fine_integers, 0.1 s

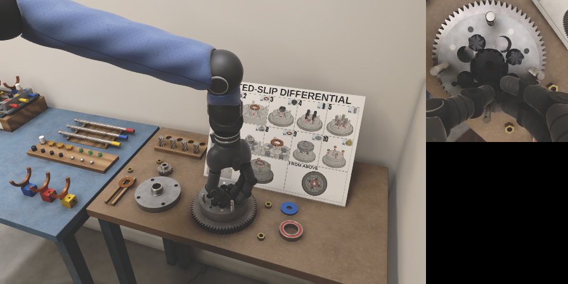R 533 -753 876, 1 -3 -100, 17 -99 3, 6, tips 0 -14 176, 15 13 178, -15 16 178. Base. Camera -131 -587 1524, 81 -15 -57, -22 -97 -6
53335,-75316,87552,31008,2614,45,639,0,-1444,17625,1517,1316,17761,-1517,1573,17793,0,0,0

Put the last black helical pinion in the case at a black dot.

53372,-75286,87552,31005,2614,44,0,0,-843,17424,1517,816,17661,-1517,838,17508,-1,2,-2
